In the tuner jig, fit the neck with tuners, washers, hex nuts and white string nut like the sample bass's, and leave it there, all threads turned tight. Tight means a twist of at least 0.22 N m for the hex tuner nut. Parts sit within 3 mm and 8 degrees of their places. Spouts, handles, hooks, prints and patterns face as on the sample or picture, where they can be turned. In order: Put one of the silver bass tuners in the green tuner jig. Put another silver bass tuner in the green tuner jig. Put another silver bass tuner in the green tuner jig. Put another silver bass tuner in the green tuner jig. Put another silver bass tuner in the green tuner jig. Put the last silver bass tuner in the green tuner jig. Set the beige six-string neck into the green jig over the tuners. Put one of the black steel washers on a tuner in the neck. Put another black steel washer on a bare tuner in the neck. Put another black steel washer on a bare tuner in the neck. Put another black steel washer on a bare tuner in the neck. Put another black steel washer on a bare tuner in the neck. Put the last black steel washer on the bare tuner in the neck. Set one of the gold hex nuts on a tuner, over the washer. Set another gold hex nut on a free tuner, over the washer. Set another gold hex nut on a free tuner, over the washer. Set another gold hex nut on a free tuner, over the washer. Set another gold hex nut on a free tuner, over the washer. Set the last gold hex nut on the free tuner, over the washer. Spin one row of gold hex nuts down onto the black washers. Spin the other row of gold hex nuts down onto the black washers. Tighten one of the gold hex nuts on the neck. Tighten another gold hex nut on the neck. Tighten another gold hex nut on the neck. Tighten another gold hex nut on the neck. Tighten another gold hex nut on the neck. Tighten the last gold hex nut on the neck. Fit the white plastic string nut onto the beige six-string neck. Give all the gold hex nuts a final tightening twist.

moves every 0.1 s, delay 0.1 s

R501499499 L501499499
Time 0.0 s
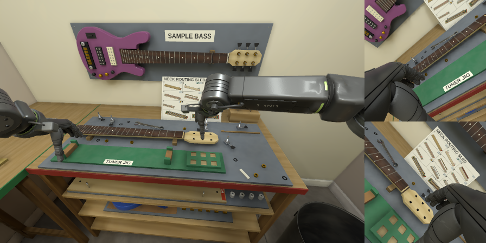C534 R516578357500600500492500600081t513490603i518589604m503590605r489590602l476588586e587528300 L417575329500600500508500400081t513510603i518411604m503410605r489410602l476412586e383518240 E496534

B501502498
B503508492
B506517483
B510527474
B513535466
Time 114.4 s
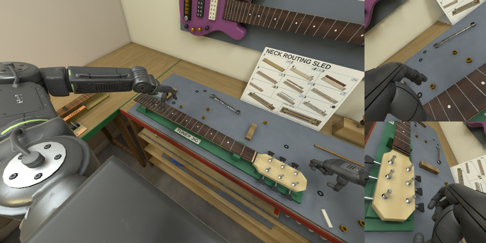C552 R622629289500600499456501590028t513511591i513567591m505537562r491534556l482533550e624555202 L485620371512599492444500417081t512508604i520416606m505413605r491466555l482467550e404554318 E533552

R522536486501489500500
R509536494
R502530498500498499500
R499520499
R499510499
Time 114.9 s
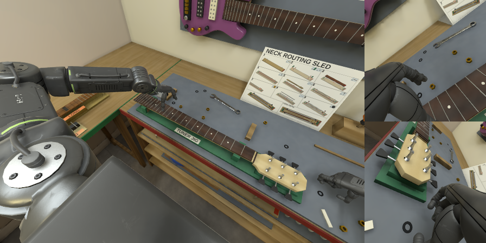C552 R632642283499600500442499582028t513511591i513567591m505537562r491534556l482533550e623563205 L485620371512599492444500417081t512508604i520416606m505413605r491466555l482467550e404554318 E533552

hold
hold
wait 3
R499499500
R498499501e500497504
hold
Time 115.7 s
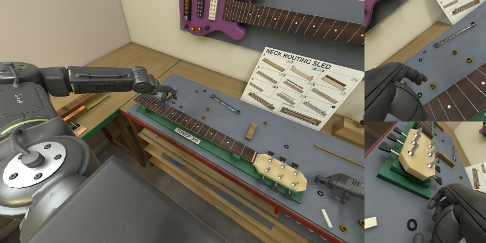C552 R632645283500600500442500582028t513511591i513567591m505537562r491534556l482533550e623565206 L485620371512599492444500417081t512508604i520416606m505413605r491466555l482467550e404554318 E533552

hold
hold
hold
R499506498t500501500i500499500
R499513496t500505500i500495501
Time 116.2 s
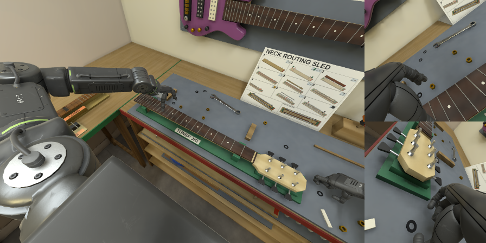C552 R632645283500600500442500582028t513511591i513567591m505537562r491534556l482533550e623564207 L485620371512599492444500417081t512508604i520416606m505413605r491466555l482467550e404554318 E533552

R499517496
R499516497t501504500i501495500
R500513498i501495500
R499508499i501495500
R499505499t500497500i501495500
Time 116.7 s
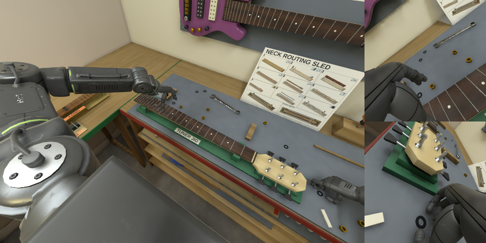C552 R632651283500600500442500582019t514517591i514560592m505537562r491534556l482533550e622567208 L485620371512599492444500417081t512508604i520416606m505413605r491466555l482467550e404554318 E533552

Ri500495500
R500501498i500495500
Ri500495500
Ri501495500
Ri501495500
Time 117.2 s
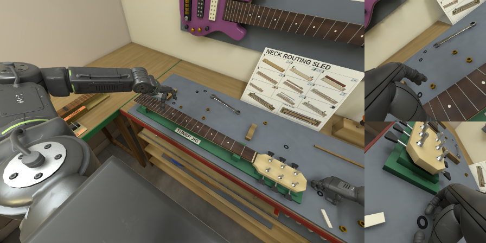C552 R632652283500600500442500582019t514514591i515553591m505537562r491534556l482533550e623568208 L485620371512599492444500417081t512508604i520416606m505413605r491466555l482467550e405554318 E533552

Ri501495500
Ri500496500
Ri500496500
Ri500496500
Ri500496500
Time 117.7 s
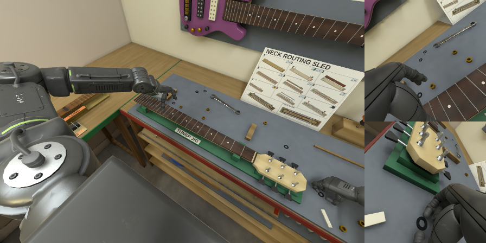C552 R632652283500600500442500582015t514514590i516547591m505537562r491534556l482533550e623568208 L485620371512599492444500417081t512508604i520416606m505413605r491466555l482467550e405554318 E533552

Ri501496500
R500501499t500502500i500499500
Rt500505499i500497498m500500498r500500498l500500498
Rt500505499m500500497
Rt500504500r500500497
